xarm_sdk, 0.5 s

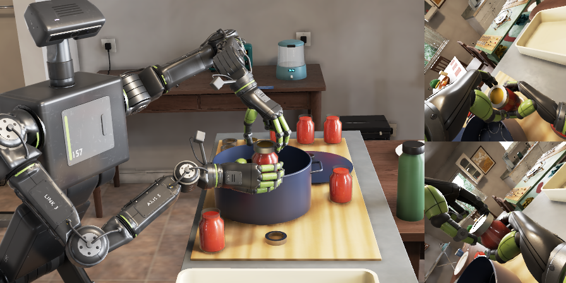R 468 266 1024, 14 99 -9, 99 -14 0, 50, tips 16 13 124, 20 78 125, 4 78 125, -13 80 121, -27 83 109. L 465 249 1084, -4 1 -100, -99 -13 4, 64, tips 15 -7 124, 24 -86 125, 6 -86 125, -10 -40 66, -21 -40 59. Base. Camera 1293 -1065 1634, -57 75 -33, 81 59 -5
right.set_servo_cartesian([467.6, 266.0, 1024.4, 179.8, -84.8, 81.9])
right.set_gripper_position(441)
right.move_thumb(15.7, 13.4, 123.9)
right.move_index(20.3, 78.1, 125.1)
right.move_middle(4.2, 78.4, 125.3)
right.move_ring(-12.8, 80.3, 120.8)
right.move_little(-27.1, 82.8, 109.1)
left.set_servo_cartesian([465.0, 249.1, 1084.5, 177.9, 0.7, -82.7])
left.set_gripper_position(568)
left.move_thumb(14.8, -6.9, 124.2)
left.move_index(23.6, -86.0, 125.3)
left.move_middle(6.3, -86.2, 124.9)
left.move_ring(-9.8, -40.4, 66.0)
left.move_little(-21.0, -39.6, 59.3)
base.move(0.0, 0.0, 0.0)

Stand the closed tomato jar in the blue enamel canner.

right.set_servo_cartesian([467.3, 265.7, 1025.4, 179.6, -84.7, 82.1])
right.set_gripper_position(309)
right.move_thumb(16.5, 47.3, 116.5)
right.move_index(20.6, 59.3, 122.1)
right.move_middle(4.2, 66.4, 122.3)
right.move_ring(-12.0, 73.7, 119.6)
right.move_little(-26.2, 81.1, 109.2)
left.set_servo_cartesian([466.4, 249.5, 1084.5, 179.9, 2.4, -23.7])
left.set_gripper_position(570)
left.move_thumb(14.9, -6.8, 124.2)
left.move_index(23.6, -86.6, 125.3)
left.move_middle(6.3, -86.0, 124.9)
left.move_little(-21.5, -39.6, 58.6)
